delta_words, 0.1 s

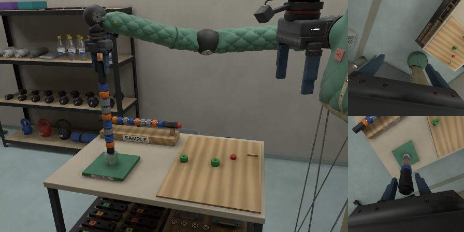R -303 260 1174, 0 100 0, 87 0 -49, 47. L 245 160 589, 0 100 0, -7 0 100, 110. Base. Camera 1503, -1 37 93, 100 2 0

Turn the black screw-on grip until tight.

R right 0 ccw 14 L right 0 B500500500
